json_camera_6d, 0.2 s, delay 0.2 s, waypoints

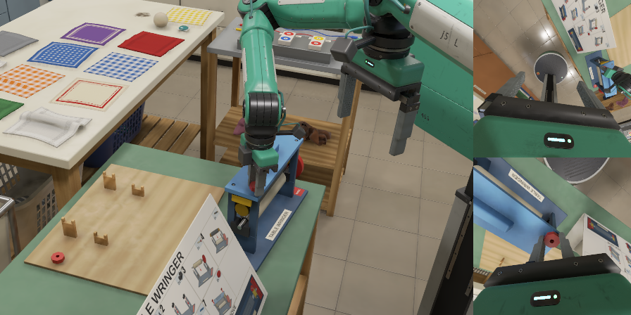R 46 68 1304, -5 83 56, 39 53 -75, 29. L 199 -46 821, -4 83 55, -48 -50 72, 110. Base. Camera 999, 4 -83 -55
{"right": {"position": [0.046, 0.068, 1.304], "rotation": [0.920, -0.179, 0.348, 0.388, 0.528, -0.755], "gripper": 0.029}, "left": {"position": [0.199, -0.046, 0.821], "rotation": [-0.875, 0.237, -0.422, -0.483, -0.500, 0.719], "gripper": 0.110}, "base": [0.000, 0.000, 0.000]}

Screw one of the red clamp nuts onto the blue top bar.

{"right": {"position": [0.050, 0.074, 1.303], "rotation": [0.880, 0.293, -0.373, -0.472, 0.470, -0.746], "gripper": 0.000}, "left": {"position": [0.199, -0.045, 0.819], "rotation": [-0.875, 0.237, -0.423, -0.483, -0.501, 0.718], "gripper": 0.110}, "base": [0.000, 0.000, 0.000]}
